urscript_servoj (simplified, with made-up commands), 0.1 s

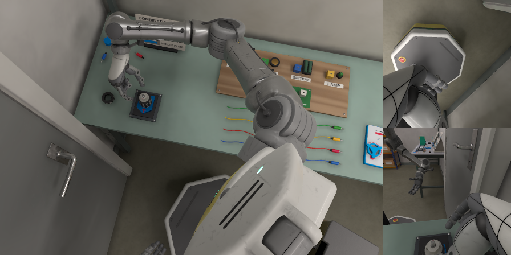R joints 42 46 -37 84 106 -92 -38, 549 -235 904, -52 3 -85, 9 100 -3, 32, tips 13 16 134, 16 81 136, 7 47 76, -11 45 67. L joints -23 34 -15 89 -95 78 -108, 217 182 728, -13 -99 2, 16 0 99, 104, tips 9 10 133, 25 -112 135, 6 -113 135, -11 -113 131. Torso joints 795. Base. Camera 162 35 1920, 14 -25 -96, -85 -52 1
right: servoj([0.7311, 0.7960, -0.6527, 1.4632, 1.8464, -1.6062, -0.6690])
right: rq_move(177)
right: set_thumb([0.013, 0.016, 0.134])
right: set_index([0.016, 0.081, 0.136])
right: set_middle([0.007, 0.047, 0.076])
right: set_ring([-0.011, 0.045, 0.067])
left: servoj([-0.3949, 0.5934, -0.2621, 1.5588, -1.6603, 1.3656, -1.8812])
left: rq_move(0)
left: set_thumb([0.009, 0.010, 0.133])
left: set_index([0.025, -0.112, 0.135])
left: set_middle([0.006, -0.113, 0.135])
left: set_ring([-0.011, -0.113, 0.131])
set_torso([0.795])
set_base([0.000, 0.000, 0.0000])

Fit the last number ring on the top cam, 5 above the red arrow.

right: servoj([0.7129, 0.7951, -0.6152, 1.4099, 1.8422, -1.5097, -0.5381])
right: rq_move(142)
right: set_thumb([0.011, 0.006, 0.134])
right: set_index([0.016, 0.092, 0.136])
right: set_middle([0.007, 0.047, 0.080])
right: set_ring([-0.011, 0.044, 0.070])
left: set_middle([0.007, -0.113, 0.135])
set_base([0.000, 0.000, 0.0003])
